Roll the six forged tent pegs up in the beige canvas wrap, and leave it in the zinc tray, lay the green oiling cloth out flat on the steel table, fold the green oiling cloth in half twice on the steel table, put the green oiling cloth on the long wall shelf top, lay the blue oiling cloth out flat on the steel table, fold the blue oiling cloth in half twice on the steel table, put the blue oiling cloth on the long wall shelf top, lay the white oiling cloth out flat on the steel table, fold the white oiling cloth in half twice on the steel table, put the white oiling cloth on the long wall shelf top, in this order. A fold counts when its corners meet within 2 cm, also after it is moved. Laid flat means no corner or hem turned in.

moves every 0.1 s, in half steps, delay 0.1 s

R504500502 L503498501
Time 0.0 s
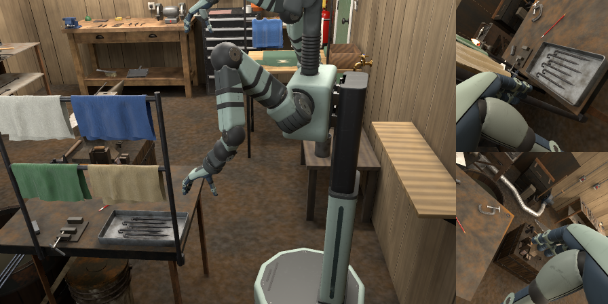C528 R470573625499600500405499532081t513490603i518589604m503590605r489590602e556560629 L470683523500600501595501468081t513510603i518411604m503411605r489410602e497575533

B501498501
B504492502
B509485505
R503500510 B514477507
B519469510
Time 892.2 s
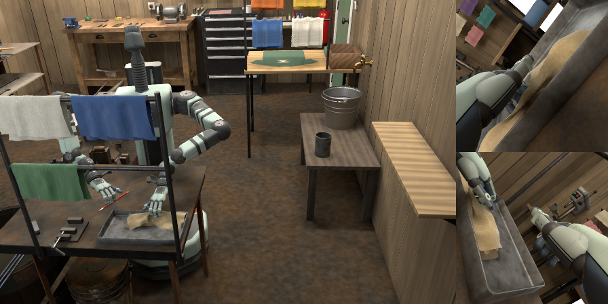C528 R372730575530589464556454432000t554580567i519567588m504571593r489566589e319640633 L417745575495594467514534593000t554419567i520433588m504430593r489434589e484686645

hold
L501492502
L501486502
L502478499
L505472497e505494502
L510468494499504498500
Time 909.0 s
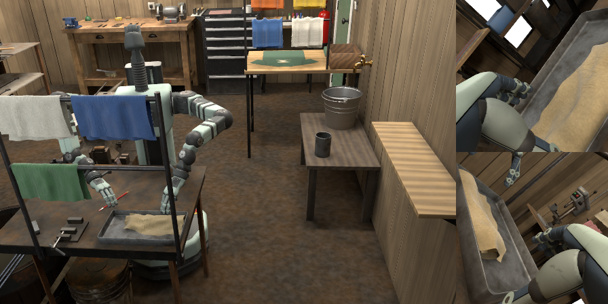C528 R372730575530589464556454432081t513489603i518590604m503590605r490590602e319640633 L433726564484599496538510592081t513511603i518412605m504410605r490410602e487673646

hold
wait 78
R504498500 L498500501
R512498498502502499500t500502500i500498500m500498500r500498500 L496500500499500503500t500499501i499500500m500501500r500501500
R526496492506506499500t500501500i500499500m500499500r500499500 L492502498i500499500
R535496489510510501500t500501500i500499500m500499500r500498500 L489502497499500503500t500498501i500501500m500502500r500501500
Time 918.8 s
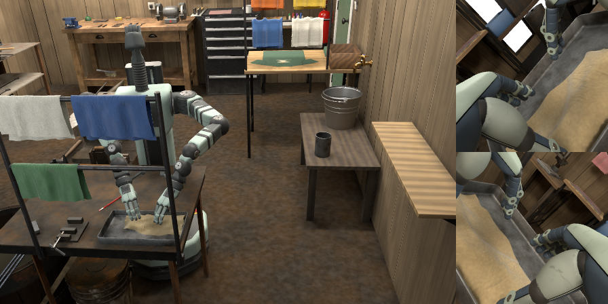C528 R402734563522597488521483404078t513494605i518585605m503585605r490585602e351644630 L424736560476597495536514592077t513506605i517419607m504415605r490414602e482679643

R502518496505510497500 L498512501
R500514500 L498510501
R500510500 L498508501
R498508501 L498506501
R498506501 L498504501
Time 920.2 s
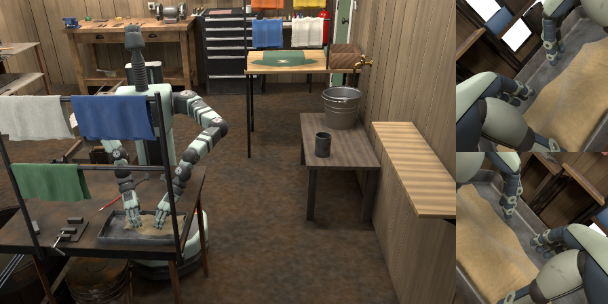C528 R403740562523597490515486402078t513494605i518585605m503585605r490585602e352648629 L424740559476597495536514592077t513506605i517419607m504415605r490414602e481681643

hold
hold
R498500501 L498500501
R498502501 L498502501
R497506499 L498506501
R497506499 L498506501
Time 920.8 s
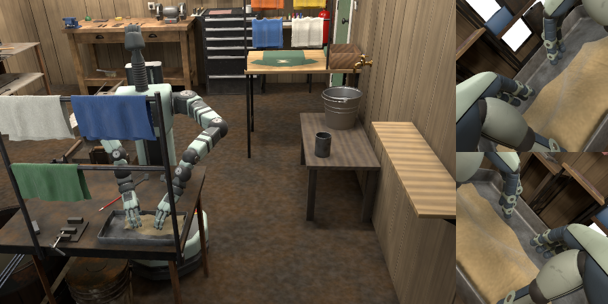C528 R402740562523597490515486402078t513494605i518585605m503585605r490585602e352649629 L424741559476597495536514592077t513506604i517419607m504415605r490414602e481681642

R497506499 L498506501
R497504499 L498504501
hold
L498502501t499499500
hold
hold
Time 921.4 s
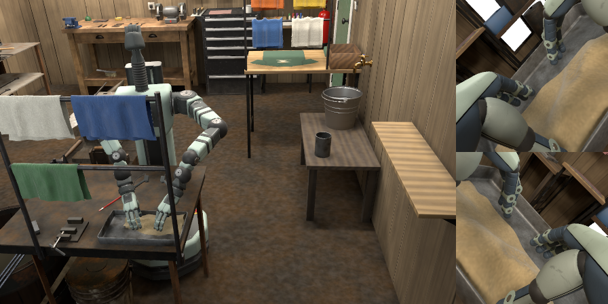C528 R402741562523597490515486402078t513494605i518585605m503585605r490585602e352650628 L424742559476597495536514592078t513507604i517419607m504415605r490414602e480682642

hold
R500500500 Lt499498500
L500502500
R499504498 L499504498
R498506497 L499506498t499498501
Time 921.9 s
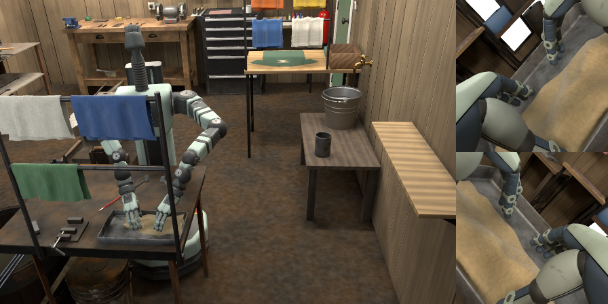C528 R402742561523597490515486402078t513494605i518585605m503585605r490585602e352650628 L424742559476597495536514592078t513507604i517419607m504415605r490414602e480682642

R497506495 L498508497
R496506493t499501500 L499510494
R497508490 L499510494
R497508490t498503501 L498510492t498495501
R497508490t497505501 L497510490t497494501
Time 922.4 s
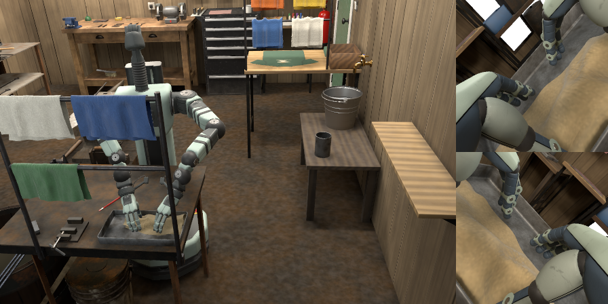C528 R402742559523597490515487402081t514490603i518585605m503585605r490585602e352652628 L424742557476597495536513592080t514509604i517418607m504415605r490414602e478682641

R494508490498500501500t497507502 L497508490t497494501
R495508491 L497506490t497493501e488514495
R496506493t496506501 L497506490
R497502495 L498504492
Lt497495501
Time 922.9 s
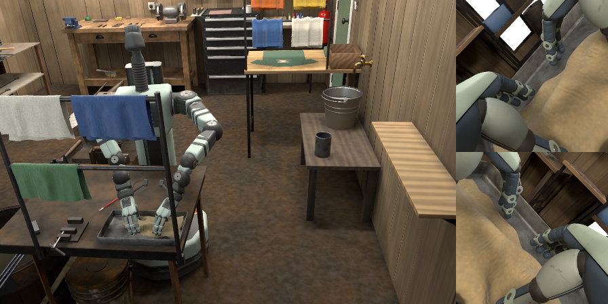C528 R402743557523597490515487402076t513496605i518585605m503585605r490585602e353654627 L423743554476597496536513592077t513506604i517418606m504415605r490414602e475683639

R497500499
Rt497501500
Rt497500500 Lt497496501
hold
hold
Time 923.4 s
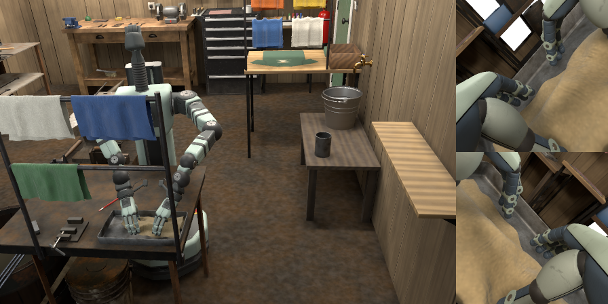C528 R401743556523597490515486402077t512496605i518585605m503585605r490585602e352654627 L423743554476597495536513592076t513505605i517418606m504415605r490414602e475683639

Rt497500500 Lt497497501
Rt498499499
hold
hold
Rt498499500 Lt498497500
Rt498498500
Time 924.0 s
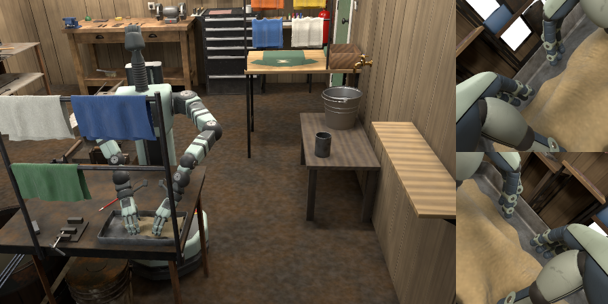C528 R401743556523597490515486402077t512495604i518585605m503585605r490585602e352654627 L423743554476597495536513592077t512505605i517418606m504415605r490414602e475683639

Lt498498500
R498500501
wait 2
R498498501t498499499 L499502503500500500500t499499500i500496499m500501500r500501500
R499496503 L499498503t500499500i500499499m500502500
R498492504 L500494504503498498500t500494501i500499500r500505500
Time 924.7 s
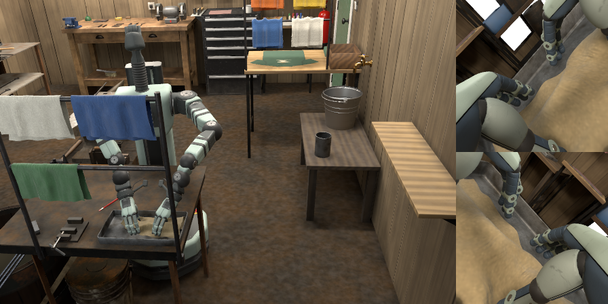C528 R401743556523597490515486402078t512494604i518585605m503585605r490585602e352654627 L423743554476597496536513592077t512505604i517416606m504415605r490415602e475683639

R497488506 L500488509505498497500t500499500i500498499r500502500
R498484508 L499484510507498496500i500501500m500501500
R498482508t499499500 L499486510508498493500t500497500m500502500r500502500
R497484506t501500500 L499490507509498492500t501488501i500507501m500504500r500504500
R497486506 L501496506510498494500t500501500i500502500m500501500r500500501
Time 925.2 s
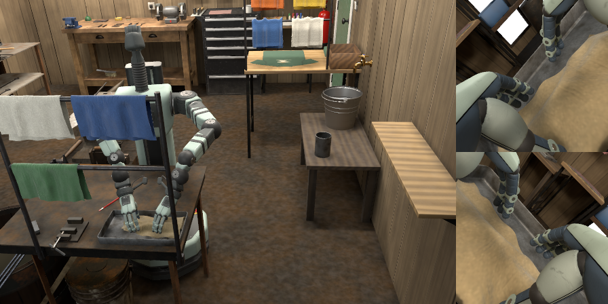C528 R401740557523597490515486402079t511493604i518585605m503585605r490585602e352651628 L424741556479598501535507593073t512502605i517416606m504417605r490418602e474680638

R497488506t502501501 L499502507510500494500r500498500
R497486506 L499506507512500493500
R497488506 L499508507512498493500
R494490506 L498508505512498493500
R494490506 L500508504512498493500
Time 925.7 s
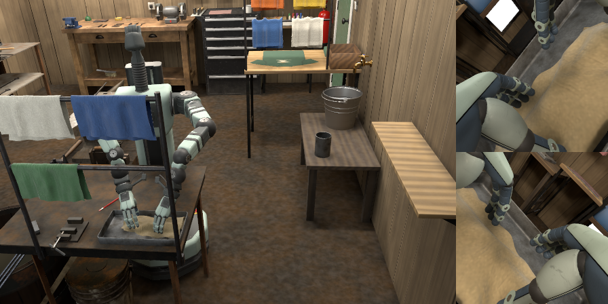C528 R400737559523597490515486402078t513494605i518585605m503585605r490585602e351647629 L424743557486598512534493594072t512503605i517419606m504418605r490418602e466677635

L499506503512500493500t500501500i500498500m500499500r500499500
R498496504 L498504504508500493500
L498502504504500495500t500502500i500498500m499497501r500498500
L500504500t500502500i500498500m499496501r500497500
L498504497m499495501r500498500
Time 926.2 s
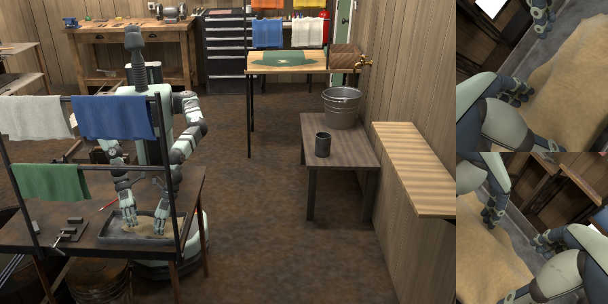C528 R400736559523597490515486402078t513494605i518585605m503585605r490585602e350646629 L424743557490598519533485593076t512505605i518416606m504418605r490416602e458676633

L498506497t501503500i500498500m499493500r500497500
L498506497m499493500
L498506497t500502499i500498499m499492499r500498500
L498506497t500502499m500492499r500498500
L497508495i500497499m500493499r500498500
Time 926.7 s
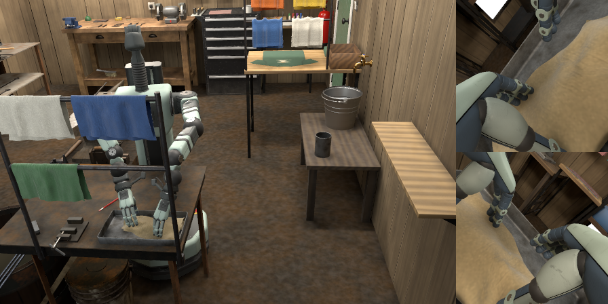C528 R400736559523597490515486402078t513494605i518585605m503585605r490585602e350647629 L424743555490598518533486593081t513508604i518415606m503412605r490413602e454676632

L497506495t500501500i500497499m500496500r500499500
L497506495504500500500t500501500i500496499m499496501r500499500
L498504497t500499500i500498499m499499500r500501500
L497504502502500499500t500501500i500497499m499498501r500499500
L498506505m499499500
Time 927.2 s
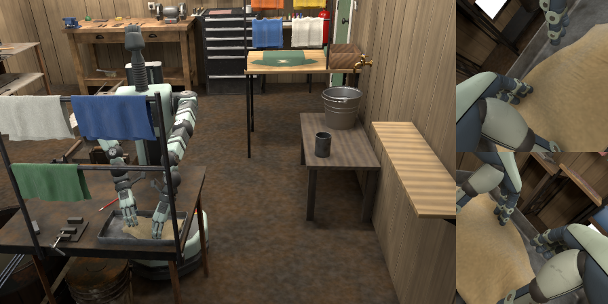C528 R400736559523597490515486402078t513494605i518585605m503585605r490585602e350647629 L423743551490598519533485593081t513509604i518413605m504408605r490411602e442677631

L501504506
Lm499499500
Lm499500500
hold
Lm499501501
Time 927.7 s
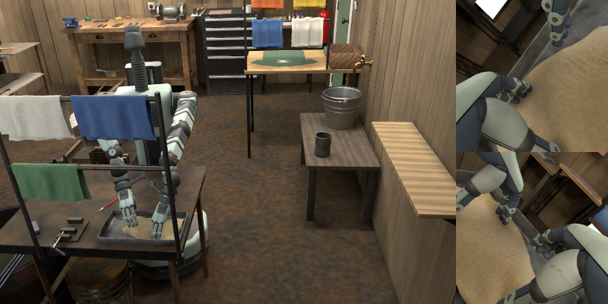C528 R400736559523597490515486402078t513494605i518585605m503585605r490585602e350647629 L423743551490598519533485593081t513511603i518411604m504408605r489410602e441678631

hold
hold
Lm498502501
hold
hold
Lm499502500
L501506511m499503500
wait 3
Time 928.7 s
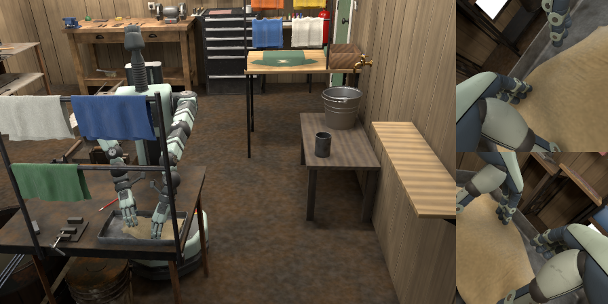C528 R400736559523597490515486402078t513494605i518585605m503585605r490585602e350647629 L423743551490598519533485593081t513511603i518411604m503410605r489410602e441678631

Lm500502501
Rt500499500
L501504511
R499498503502500499500t500498500i500502500m500502500r500502500 L501500511500500500500
R499500503504498500500 L502496512499500503500e542490501
R498500505504498500500 L502488512496500505500m500501500e562488504
R499502507506498499500t500498500i500502500m500503500r500502500 L502480512491502505500m500499500e564494507
R499502507507498501500m500502500r500502500 L502478512490502506500
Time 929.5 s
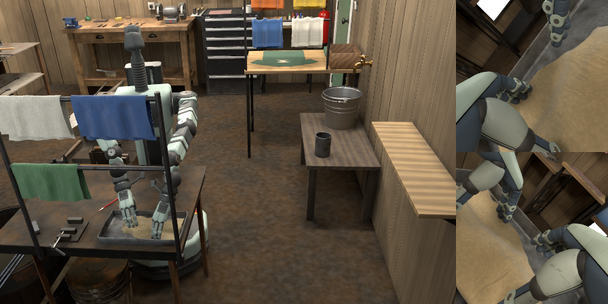C528 R400736559523597492516488402081t513492604i518587605m503586605r490587602e350646629 L423742551489598517533487593081t513511603i518411604m503412606r489410602e450676631

R500504504507498501500t500498499i500502499m500503500r500503500 L502486512490502506500
R499506503506500499500 L503494514491502505500
R499506503504500500500m500501500 L504500519492502507500
R502506503503500501500t500499500 L503500521492502507500
R502508503503500501500 L503502521492502507500
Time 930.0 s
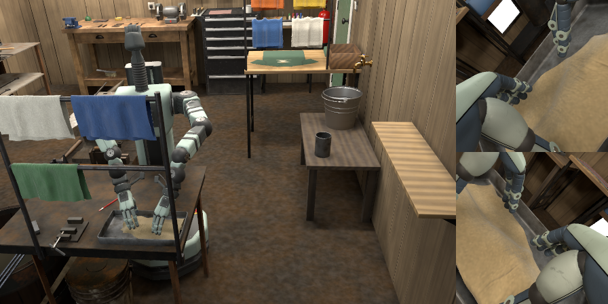C528 R400738560523597499517495402081t513490603i518586605m503590605r490590602e350648629 L424740555483598508535498594081t513511603i518411604m503411606r489410602e469677636

R501510502504500500500 L503502517492502507500
R498510501 L500506512
R498510501503500501500 L498508505501500502500
R497510499503500501500 L498510504
R499512498503500501500 L498512504503500498500
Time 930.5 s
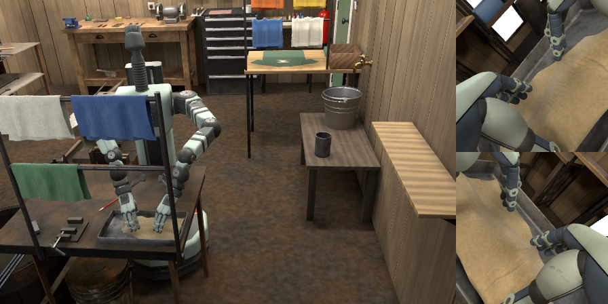C528 R400741560523597502517498401081t513489603i518586605m503590605r490590602e350651628 L425741557480598505536503593081t513511603i518411604m503411606r489410602e473680638

R500514500503500501500 L499514503
R497512499 L499512503502500499500
R497508499 L499510503502500499500
R498504501502500499500 L499506503
hold
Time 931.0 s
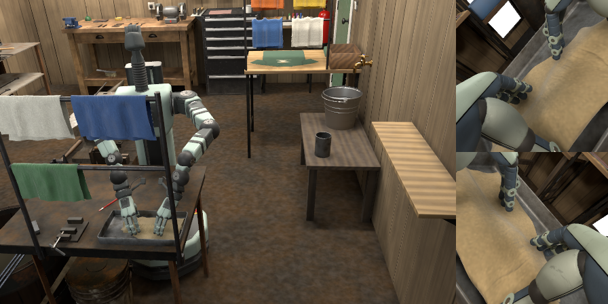C528 R400744560522597504517500401081t513488603i518586605m503590605r490590602e351653627 L425745557481598507536500593081t513511603i518411604m503411606r489410602e472681638

R498500501500500500500 L499502503
Lm501499499
Rt499502501
Ri500503499m500499500r500499500 Lr500501500
Rt499503501 Lt500499500m500501500
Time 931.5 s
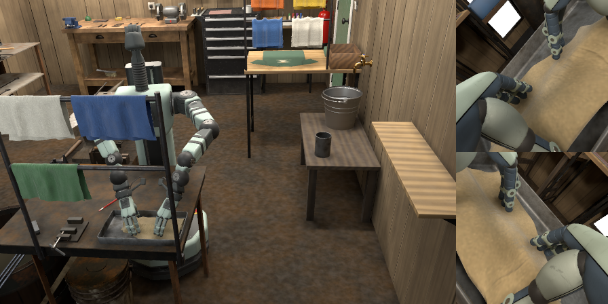C528 R400744560522597504517500401081t513488603i518586605m503590605r490590602e351653627 L425745557481598507536501593081t513511603i518411604m504410605r489410602e472681638

Ri500501500m500499500r500498500 Li500501500m500503500r500502500
Rt499504501i500499500r500496500 Lt500498501i500502501
Rt500509502i500495501m500498500r500494500 Lm499503501
Rt500515503i499492502m500496500
Rt500515503i500492501m500493500r500494500 Lt500497501i500503501m499504501r500502500
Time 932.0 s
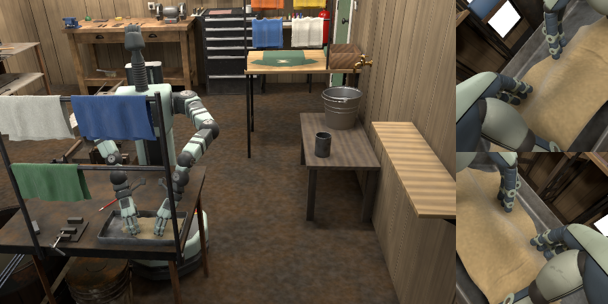C528 R400744560522597504517500401080t513493604i518584606m503588605r490584602e351653627 L425745557481598507536501593081t513509604i518413605m504412605r490412602e472681638

Rt499509502m500495500r500495500
R499500498t499503500i500499499 L500500500t500497500i500501500m500502500
Rt499503500r500496500 Lt500497500i500503500m500504500r500503500
Rt499504500i499500500m500499500 Lt500495501i500501500m500502500r500505500
Rt499505500i500498500m500498500r500496500 Lt500489501i500505501m500505500r500506500
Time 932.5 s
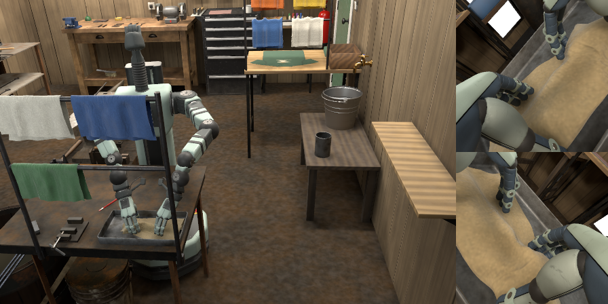C528 R400744559522597504517500401070t514498605i518578606m504583605r490581602e351654627 L425745557481598507536501593077t513505605i517416606m504414605r490415602e471681637

Lt500484502i500507502m500506501r500505500
R498500501t499506501m500498500 Lt500487501
Rt499507501i500498500m500498500r500496501 Lt500490500i500505500m500505500r500502500
Rm500498500r500495501
R500500500 Lt500495499i500502499r500502500
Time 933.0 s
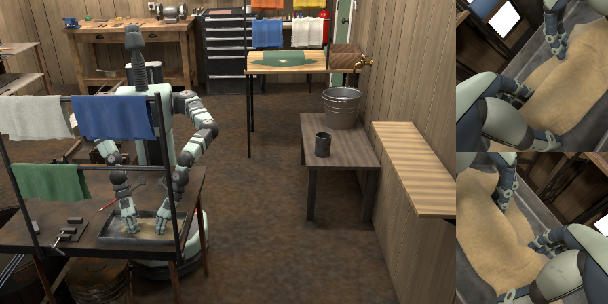C528 R400744559522597504517500401066t515499605i517576606m504581605r489580602e351654627 L425745557481598507536500593055t513490606i517425607m504420605r490422602e471681637

Rt498506500r500498500 L498500501t500495499i500503499m500504500r500503500
R498502501m500499500 Lt500494499i500504500m500505501r500504500
Ri500499500 Lt500494498i500506499m500507500r500506500
Rt498506500m500498500 Lt500495499r500506500
Rt498507500i500498500 Lt499499500i500504500r500503500
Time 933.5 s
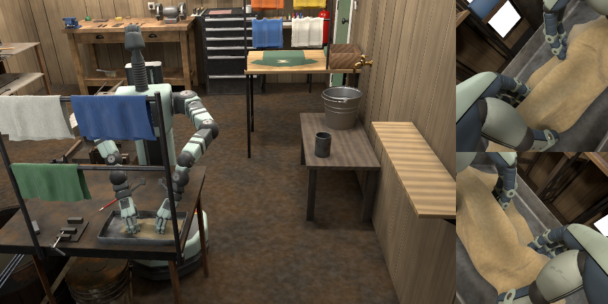C528 R400744559522597504517500401065t515500605i517575606m504580605r489580602e351654627 L425745557481598507536501593049t514487605i517426606m504425605r490426602e471681637

R498500501m500498500 Lt499505500i500501500m499499500r500498500
Rt498508500i500498500m500498500 Lt499509500i500498500m499497501r500495500
Rm500497500 Lt499509500r500495500
Ri500498500 Li500498500m500497501
Rt498508500i500498500m500497500 Lm500497501
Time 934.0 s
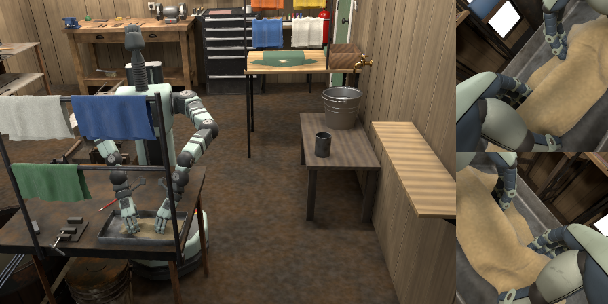C528 R400744559522597504517500401062t515501605i517573606m504578605r489581601e351654627 L425745557481598507536500593056t512495605i517425606m503426605r490425602e471681637

Ri500498500 Lm500497500
Rt498508500i500498500m500497500 Lm500497500
Rt498509500i500497500 Lm500497500
hold
Rt498508500 Lm499498500
Rt498506500i500499500m500498500r501498501
hold
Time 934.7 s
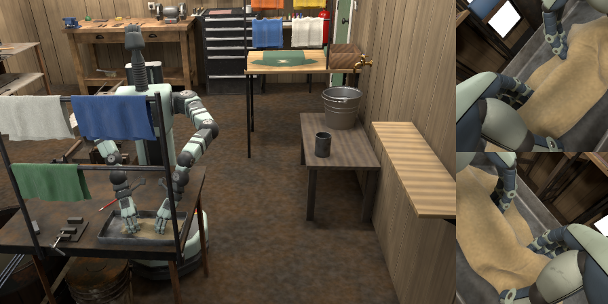C528 R400744559522597504517500401058t515503604i517571606m504576605r489581602e351654627 L425745557481598507536501593061t512497605i517424606m504423605r490424602e471681637

Rt498504500
Rr500499500
Rt498503500 Lm500500501
Lt500502500i500499500
Ri500501500 Lt500501500r500501500
R498504501497500499500t498502501i500502500r500497500 L498500501500500500500t501496500i500502500m500502500r500505500
R498502501496502500500t498501501i500503500r500495500 L498500501498500501500t501490500i500505500m500503499
